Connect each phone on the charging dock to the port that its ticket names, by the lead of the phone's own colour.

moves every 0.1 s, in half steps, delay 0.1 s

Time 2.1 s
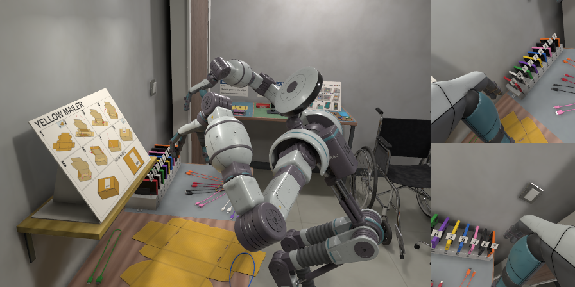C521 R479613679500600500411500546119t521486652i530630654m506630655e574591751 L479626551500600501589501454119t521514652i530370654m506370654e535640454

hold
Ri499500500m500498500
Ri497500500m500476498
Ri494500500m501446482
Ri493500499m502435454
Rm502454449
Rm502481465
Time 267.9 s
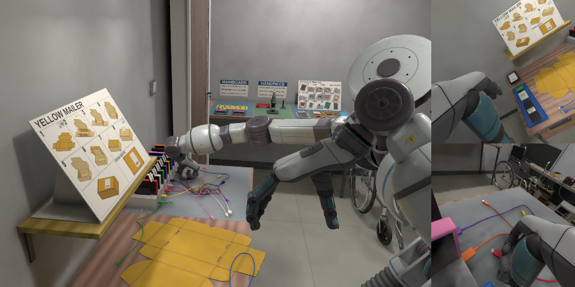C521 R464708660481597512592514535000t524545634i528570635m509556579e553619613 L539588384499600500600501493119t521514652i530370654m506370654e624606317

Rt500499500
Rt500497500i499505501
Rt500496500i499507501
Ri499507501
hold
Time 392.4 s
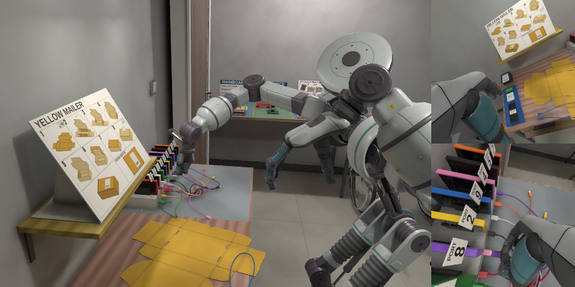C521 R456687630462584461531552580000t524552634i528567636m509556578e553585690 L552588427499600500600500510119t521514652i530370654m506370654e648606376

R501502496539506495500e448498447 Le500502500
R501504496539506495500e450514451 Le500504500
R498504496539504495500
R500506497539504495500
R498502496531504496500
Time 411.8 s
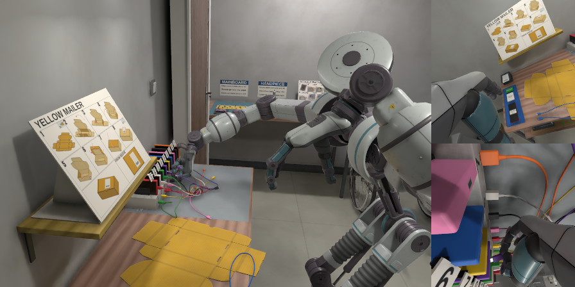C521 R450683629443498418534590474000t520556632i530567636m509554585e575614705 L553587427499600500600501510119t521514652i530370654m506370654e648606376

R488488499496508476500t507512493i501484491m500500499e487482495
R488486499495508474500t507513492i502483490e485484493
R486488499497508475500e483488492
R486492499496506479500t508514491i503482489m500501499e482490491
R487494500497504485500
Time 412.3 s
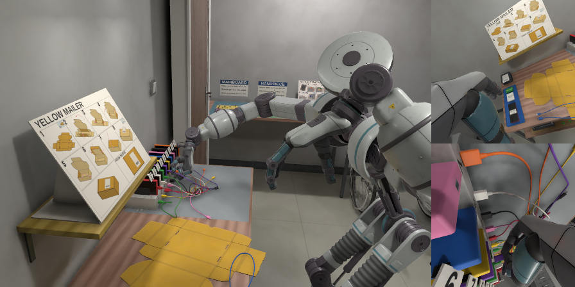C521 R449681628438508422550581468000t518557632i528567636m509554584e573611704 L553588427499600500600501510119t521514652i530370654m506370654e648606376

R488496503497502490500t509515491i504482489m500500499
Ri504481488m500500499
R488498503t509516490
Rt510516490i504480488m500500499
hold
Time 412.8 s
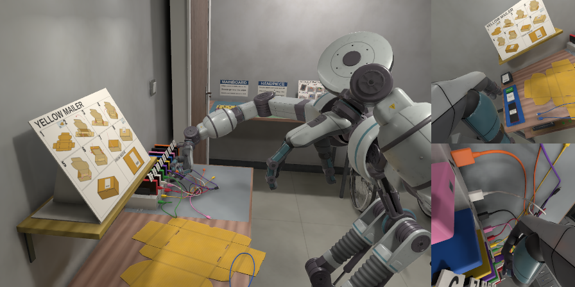C521 R449681628437510423554577466000t518557632i528567636m509555582e571610703 L553587427499600500600501510119t521514652i530370654m506370654e648606376

R490498503t510517489i504479487
R496498502i504479486m500500499
R504498501t510518488i504478486
R513498500t510519487i504478485
R517500498
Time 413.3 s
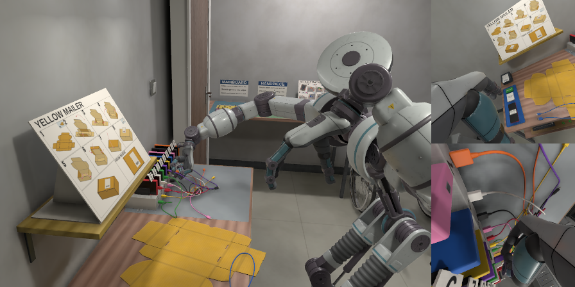C521 R450681628437510423554577466000t518556632i528565636m509555581e572610704 L552588427499600500600501510119t521514652i530370654m506370654e648606376

R516500500t509517489i504481487m500501498
R510500497t508514492i503484490m500501497
R503500500t508510494i502488493
hold
hold
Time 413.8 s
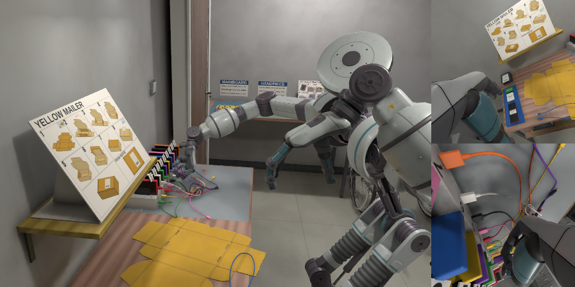C521 R452681628437510423554577466000t518555633i528565636m509556578e574609705 L553588427499600500600501510119t521514652i530370654m506370654e648606376

hold
hold
Rm500500501
hold
R503500500503498500500
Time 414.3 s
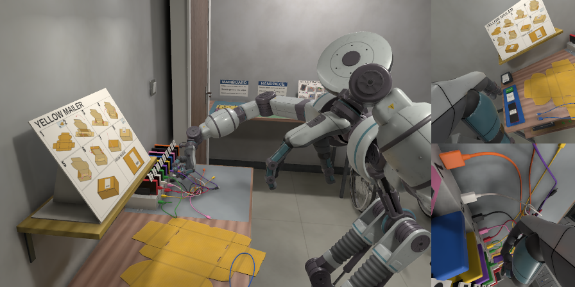C521 R452681628437510423554577466000t519555633i528565636m509556578e574609705 L552588427499600500600501510119t521514652i530370654m506370654e648606376

R508498499506496499500
R521494496510490497500
R536494493518482496500
R545492492525476494500t507512493i502488492
R549490493528472494500t508515492i503485491
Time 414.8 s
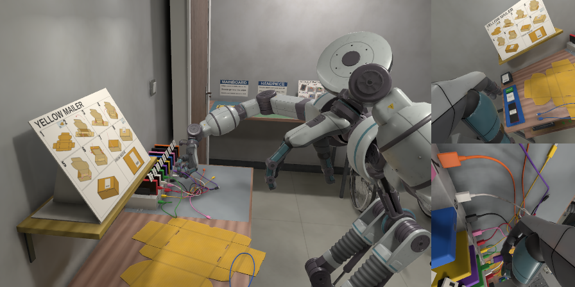C521 R458680627445519419558579479000t519555633i528565636m509556579e575607706 L552588427499600500600501510119t521514652i530370654m506370654e648606376

R549490493528472494500t508517490i503483489
R550494491528472494500t509519488i504481487
R548498487528472497500t510522486i505479484e492476497
R548502481527470498500t510524484i505477482e491476495
R547506479528470499500
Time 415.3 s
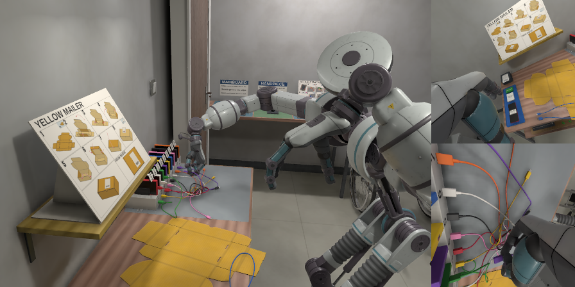C521 R472680625466541415561578513000t519555633i528564636m509556579e575601706 L552587427499600500600501510119t521514652i530370654m506370654e648606376

R548510477528472499500
R547508476529472502500i505477482
R547508476529472502500
R546510477529470502500
R544510476528472499500
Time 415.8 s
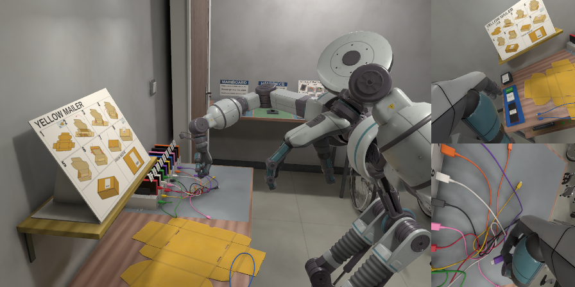C521 R485683619486561422553571546000t518555632i528564636m509556579e572598705 L552588427499600500600501510119t521514652i530370654m506370654e648606376

R541514474527472501500
R535518471528472504500e468488480
R529526469528472507500t510522486i505479484e461488475
R522530469527472508500t510522485i505478483e458490472
R517536465525472510500t509519488i504481487m500500499
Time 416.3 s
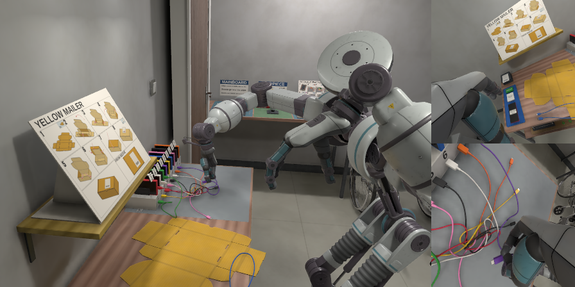C521 R495688613501578438535558574000t518555632i528564636m509556579e565595700 L552587427499600500600501510119t521514652i530370654m506370654e648606376

R514536465524472511500
R516536464526472513500t510521486i505479485
R517538465526474513500t510524484i505477482
R514536465526474513500
R512534469526474513500m500500501
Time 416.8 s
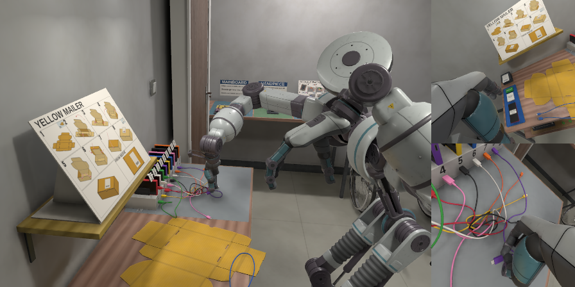C521 R499698605506591458509542591000t518555632i528564636m509556578e554595691 L552587427499600500600501510119t521514652i530370654m506370654e648606376

R510530475526472513500e453500456
R505524481523472516500t510520488i504480486m500500499e459496458
R503518487520472516500t509517490i503484489m500501497
R500514490520474516500t508514492i503486491m500501498
R498512493520474516500t508516491i503484490
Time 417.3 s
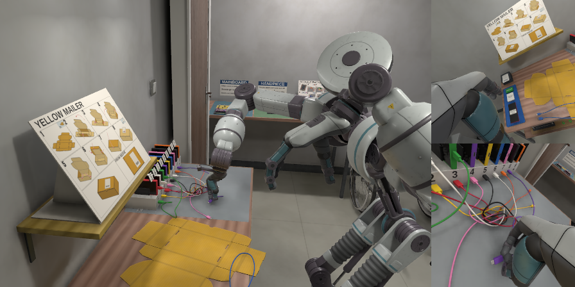C521 R501705601501598479481521596000t518555633i528564636m509557576e543595681 L552588427499600500600501510119t521514652i530370654m506370654e648606376

R496512492519476518500t508514492i503486491m500500501
R499510494515480514500t508512494i503488493
R501506496509488507500t508513493i503487492m500499501
R500504500505494504500t508509494i502491493m500499503
Rt505496498i500502497m500499507
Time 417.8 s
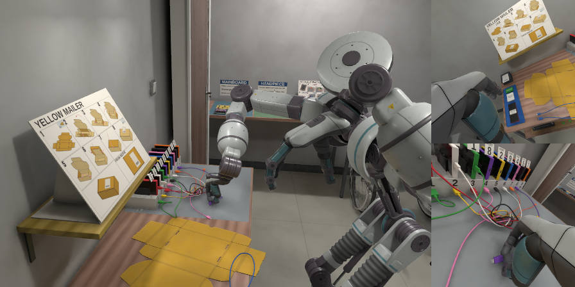C521 R500707600493599491463506593000t518555633i528564636m509556577e538596675 L552588427499600500600501510119t521514652i530370654m506370654e648606376

Rt503485500i499513499m500498512
Rt503483502i498516501m499501509
Rt504483503i498516502m499500507
Rt504493501i499506501m500500505
Rt503498500i500501500m500500502
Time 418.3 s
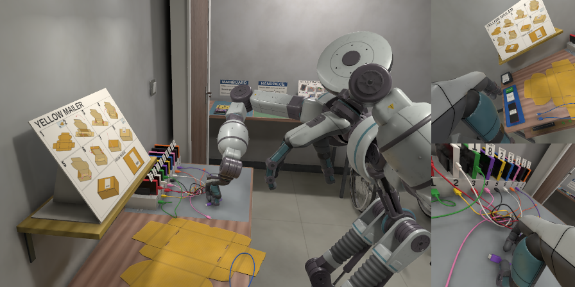C521 R500707600493599491463506593012t522536633i526581635m508555591e537596674 L552588427499600500600501510119t521514652i530370654m506370654e648606376

Rt501501500m500500501
Ri500499500
hold
hold
hold
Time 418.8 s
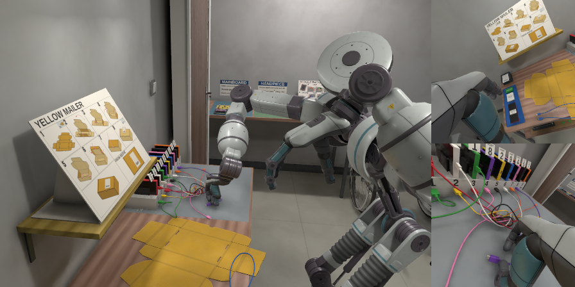C521 R500707600493599491463506593011t524536633i526581635m508555593e537596674 L552588427499600500600501510119t521514652i530370654m506370654e648606376

hold
hold
R500496503
R500490503i500499500
R501484506502496501500t500503500i500496500
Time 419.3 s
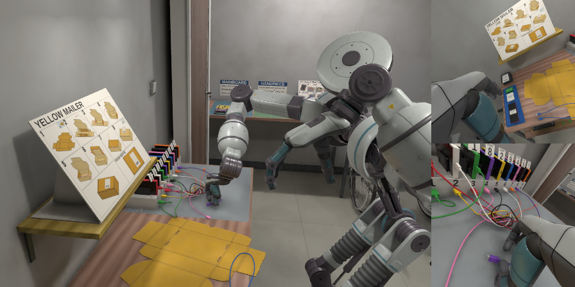C521 R500707600493599491463506593011t524536633i526581635m508555593e537596675 L552588427499600500600501510119t521514652i530370654m506370654e648606376

R504482508502492501500t500503498i500496498
R504484511502482501500t500499500i500499500
R503488512502472501500t500501500i500499500
R503492512502464501500t501504498i501494498m500500499e536504541
R502494514502464501500t500499500i500500501m500499500e541508545
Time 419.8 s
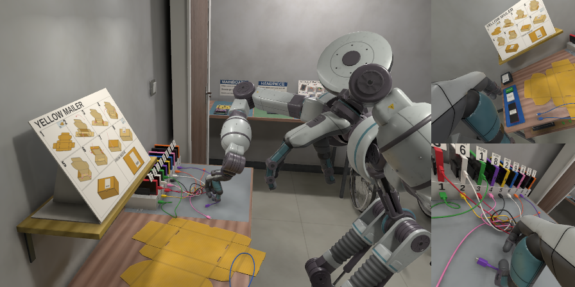C521 R501703602493599492449504586008t524538633i526577635m508555593e541593679 L552588427499600500600501510119t521514652i530370654m506370654e648606376

R505494514502464501500t500500501i500502501m500500501e547514550
R503492512500464503500m500500501e552514551
R505494514500464503500i500501500e555514550
R502494514502464504500
R503494512502464504500e551504542
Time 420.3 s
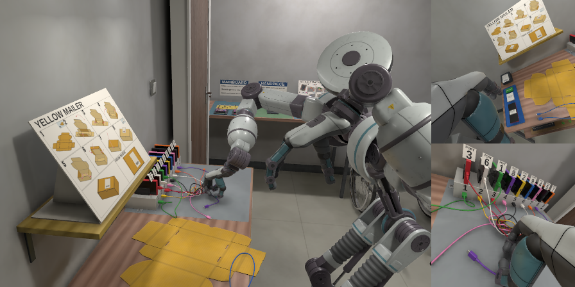C521 R501701606495599491424502564007t524539633i527577635m508554593e553596691 L552588427499600500600501510119t521514652i530370654m506370654e648606376

R503496510500468503500e552514541
R501498508500478500500e541518529
R501498506500488500500
hold
hold
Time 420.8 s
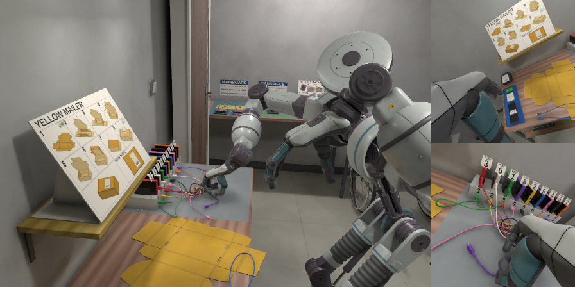C521 R502700608495600491412500547007t524539634i527577635m508554593e563598699 L553587427499600500600501510119t521514652i530370654m506370654e648606376

hold
hold
R499502494500506500500
R499504489500512500500
R496504479500522500500
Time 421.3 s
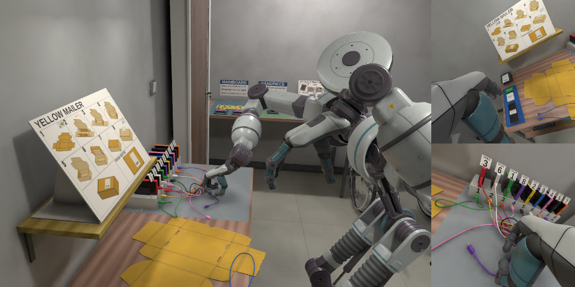C521 R502701607495599491413500550007t524539634i527577635m508554593e562598698 L553587427499600500600501510119t521514652i530370654m506370654e648606376

R494506472500532500500
R495506468500536500500
R495508468500536500500
R495506468500538500500e440512443
R495508468500538500500
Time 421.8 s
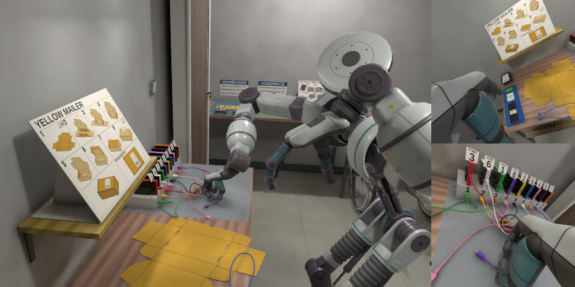C521 R500702600492599492431500572007t524539634i527577635m508554593e550602688 L552588427499600500600501510119t521514652i530370654m506370654e648606376

R492508468501536498500
R493510469501532498500
R493512477500522500500
R495518486500512500500
R497520495
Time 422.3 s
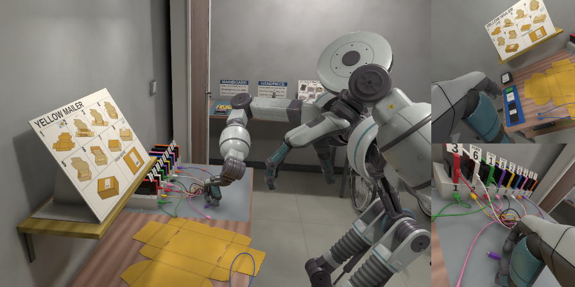C521 R499705593491599494453501588007t524539634i527577635m508554593e538607675 L552588427499600500600500510119t521514652i530370654m506370654e648606376

R497518498500502500500
R498514499
R498508499
hold
R499502502
hold
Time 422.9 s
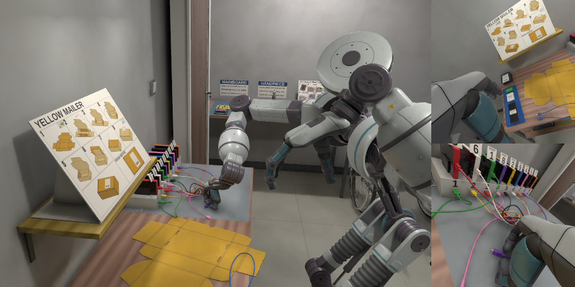C521 R498708592491599494454501589006t524539633i527577635m508554593e537609673 L552588427499600500600501510119t521514652i530370654m506370654e648606376

hold
Rt500503500i500497500
Rt500505500i500495500
hold
Rt500503500i501495500
Rt500503500i501495500
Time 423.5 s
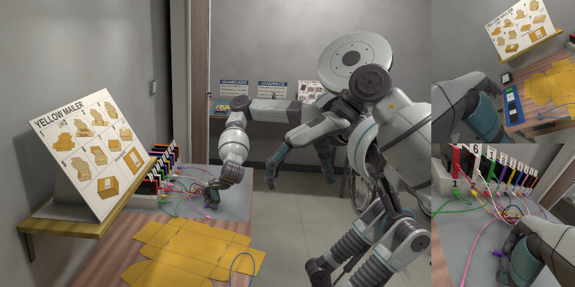C521 R498708593491599494454501589000t524544633i527573635m508554593e537609673 L552588427499600500600501510119t521514652i530370654m506370654e648606376

Rt500503500i501495500
Rt500503500i500495500
Rt500504500i500496500
Ri501496500
Rt500504500i500498500
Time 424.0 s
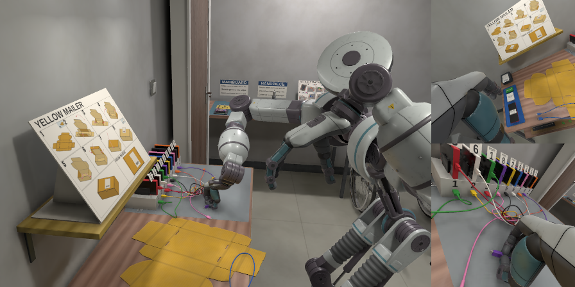C521 R498708592491599494454501589000t524547634i528567636m508554593e537609673 L553588427499600500600501510119t521514652i530370654m506370654e648606376

Rt500504498i500496498
Rt502514492i503487492m500500497
Rt504522486i505479485m500499496
Rt503519488i504482488m500500496
Rt502515492i503487492m500500496
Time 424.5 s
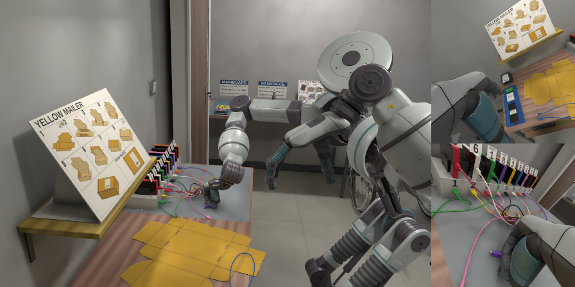C521 R498709593491599494454501589000t524550632i528563634m509554590e537609673 L552588427499600500600501510119t521514652i530370654m506370654e648606376

Rt502511495i502490495m500500496
Ri502491495m500500496
Rm500500496
Ri502490494m500500496
Rm500500496
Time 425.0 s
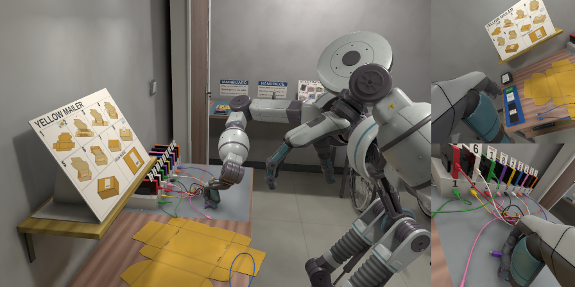C521 R498708593491599494454501589000t524550633i528563635m509554583e537609673 L552588427499600500600501510119t521514652i530370654m506370654e648606376

Rm500500497
Rm500501498
R500494500m500501498
R500482500m500501499
R500472500
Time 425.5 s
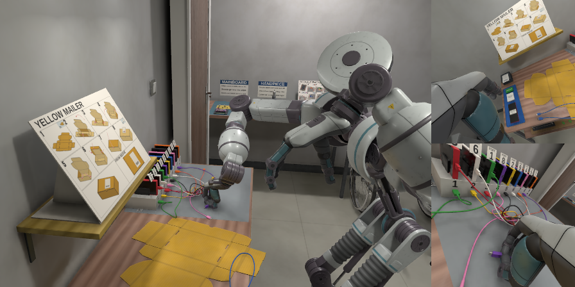C521 R498708593491599495454501589000t524550633i529563635m509555579e537609673 L552588427499600500600501510119t521514652i530370654m506370654e648606376

R500468500
R501474498
hold
hold
hold
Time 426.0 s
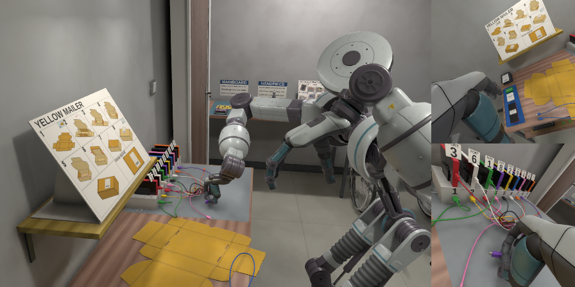C521 R498702592491599494454501589000t524550633i529563635m509556579e538606674 L552588427499600500600501510119t521514652i530370654m506370654e648606376

R502496504500502500500
R507486511502508501500
R515470520500516503500e507484511
R524454531500526503500
R520446546499534504500t502513493i501488493
R511444557499538504500t503515491i502486491e527468534
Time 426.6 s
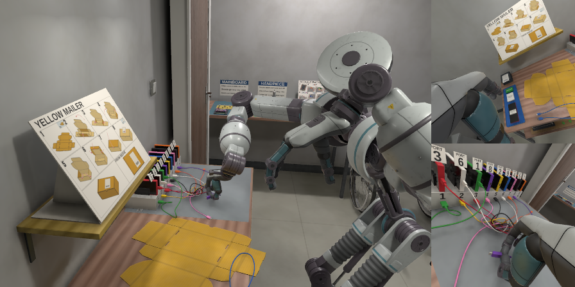C521 R501696596488599496464500593000t524550633i530563635m509556579e539604677 L552588427499600500600501510119t521514652i530370654m506370654e648606376

R498446567500538503500t503518490i502484490e525450530
R485450567500538503500t504520488i504482487e525452527
R471458566500540503500t505522487i505480486e518452516
R458466561502540504500e508460506
R441478553502538504500t505522486e498480496
